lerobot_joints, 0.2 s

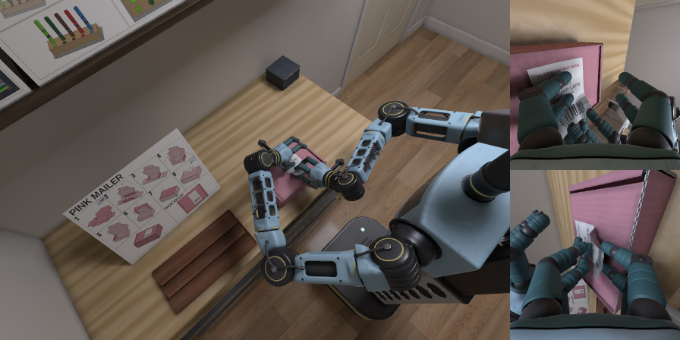R joints 68 -5 -91 102 16 -105 -84, 439 112 897, 79 0 -61, -61 0 -79, 16, tips 19 -17 131, 19 15 131, -19 16 131, -19 -16 131. L joints 52 45 -48 93 104 -73 123, 501 90 914, -1 -76 -65, -2 -65 76, 64, tips 18 40 131, 19 -40 131, -19 -41 130, -19 40 131. Torso joints 629. Base. Camera 182 485 1774, 38 -25 -89, -67 -73 -8
{"right_j1.pos": 68.2, "right_j2.pos": -4.6, "right_j3.pos": -91.4, "right_j4.pos": 101.8, "right_j5.pos": 16.4, "right_j6.pos": -105.5, "right_j7.pos": -84.2, "right_grip.pos": 14, "right_thumb_x.pos": 18.6, "right_thumb_y.pos": -16.5, "right_thumb_z.pos": 130.8, "right_index_x.pos": 18.6, "right_index_y.pos": 15.3, "right_index_z.pos": 131.2, "right_middle_x.pos": -18.6, "right_middle_y.pos": 16.3, "right_middle_z.pos": 131.2, "right_ring_x.pos": -18.6, "right_ring_y.pos": -16.3, "right_ring_z.pos": 131.1, "left_j1.pos": 51.6, "left_j2.pos": 44.7, "left_j3.pos": -48.5, "left_j4.pos": 93.4, "left_j5.pos": 104.5, "left_j6.pos": -72.9, "left_j7.pos": 123.1, "left_grip.pos": 57, "left_thumb_x.pos": 18.3, "left_thumb_y.pos": 40.1, "left_thumb_z.pos": 130.9, "left_index_x.pos": 18.6, "left_index_y.pos": -39.8, "left_index_z.pos": 131.2, "left_middle_x.pos": -18.6, "left_middle_y.pos": -41.0, "left_middle_z.pos": 130.5, "left_ring_x.pos": -18.6, "left_ring_y.pos": 40.5, "left_ring_z.pos": 131.1, "t1.pos": 628.7, "forward.pos": 0.0, "left.pos": 0.0, "turn_left.pos": 0.0}

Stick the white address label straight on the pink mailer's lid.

{"right_j1.pos": 78.9, "right_j2.pos": -5.3, "right_j3.pos": -97.6, "right_j4.pos": 101.3, "right_j5.pos": 28.2, "right_j6.pos": -101.6, "right_j7.pos": -75.5, "right_grip.pos": 15, "right_thumb_x.pos": 18.6, "right_thumb_y.pos": -17.0, "right_thumb_z.pos": 130.7, "right_index_x.pos": 18.6, "right_index_y.pos": 17.3, "right_index_z.pos": 131.2, "right_middle_x.pos": -18.6, "right_middle_y.pos": 15.6, "right_middle_z.pos": 131.2, "right_ring_x.pos": -18.6, "right_ring_y.pos": -16.7, "right_ring_z.pos": 131.2, "left_j1.pos": 51.0, "left_j2.pos": 44.4, "left_j3.pos": -48.7, "left_j4.pos": 92.3, "left_j5.pos": 104.7, "left_j6.pos": -73.1, "left_j7.pos": 122.0, "left_grip.pos": 77, "left_thumb_x.pos": 18.3, "left_thumb_y.pos": 40.3, "left_thumb_z.pos": 130.9, "left_index_x.pos": 18.6, "left_index_y.pos": -61.8, "left_index_z.pos": 128.2, "left_middle_x.pos": -18.6, "left_middle_y.pos": -68.0, "left_middle_z.pos": 125.2, "left_ring_x.pos": -18.6, "left_ring_y.pos": 39.9, "left_ring_z.pos": 130.9, "t1.pos": 627.3, "forward.pos": 0.0, "left.pos": 0.2, "turn_left.pos": 0.0}
